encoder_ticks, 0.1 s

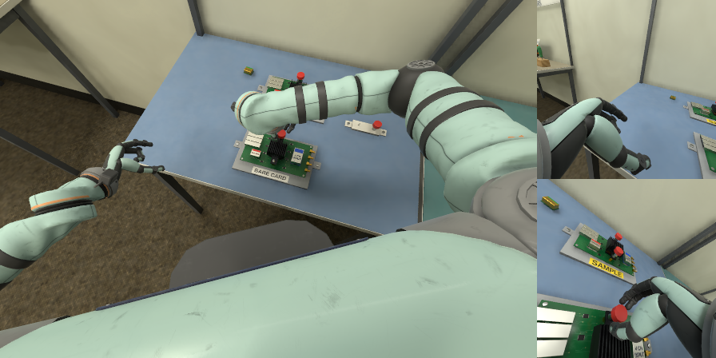R joints 63 35 -80 101 95 -138 -166, 437 -149 64, 0 0 -100, 46 -89 0, 30, tips 13 18 104, 20 61 106, 6 61 105. L joints 7 63 -34 130 23 -42 119, 400 183 131, 23 -73 -65, -95 -31 0, 42, tips 13 -2 104, 13 -77 105, 5 -36 62. Torso joints 305. Base. Head -14 63. Camera 85 -14 609, 37 -11 -92, -24 -97 2
2770,2448,1136,3198,3129,478,162,30,13,18,104,20,61,106,6,61,105,2122,2762,1662,3528,2314,1568,3400,42,13,-2,104,13,-77,105,5,-36,62,305,0,0,2048,1891,2770

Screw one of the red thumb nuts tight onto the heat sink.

2770,2448,1136,3198,3130,478,165,27,13,20,105,20,56,106,6,58,106,2122,2762,1662,3528,2314,1568,3400,42,13,-1,104,13,-77,105,5,-36,62,305,0,0,2048,1891,2770
